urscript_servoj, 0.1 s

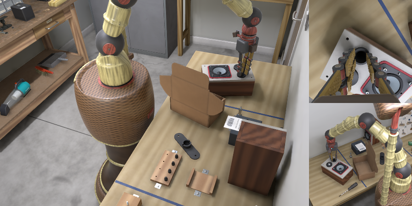R joints -28 24 27 82 0 46 64, 579 294 133, 0 -1 -100, -58 -82 1, 26. Torso joints 285. Base. Camera 692 -877 935, -35 66 -66, 91 41 -7
servoj([-0.4925, 0.4161, 0.4783, 1.4369, -0.0061, 0.8111, 1.1112])
rq_move(205)
set_torso([0.285])
set_base([0.000, 0.000, 0.0000])

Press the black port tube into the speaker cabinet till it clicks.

servoj([-0.4931, 0.4146, 0.4818, 1.4410, -0.0096, 0.8046, 1.1151])
rq_move(204)
set_base([0.000, 0.000, -0.0001])
